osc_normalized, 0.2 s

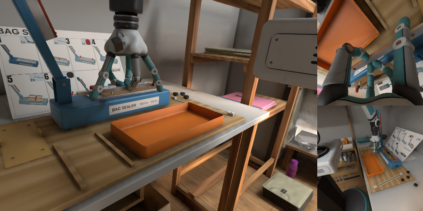R 477 239 128, 0 0 -100, 100 -8 0, 13, tips 0 -16 132, 95 -31 143, 7 12 133, -7 12 132, -90 -29 145. Base. Camera 33 494 264, 72 -61 -33, -63 -78 6

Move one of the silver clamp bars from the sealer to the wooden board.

[-0.215, 0.209, -0.060, -0.001, 0.008, -0.060, 1.00, 0.000, 0.000, 0.000, 0.000, 0.000, 0.000, 0.000, 0.000, 0.000, 0.000, 0.000, 0.000, 0.000, 0.000, 0.000, 0.000, 0.000, 0.000]
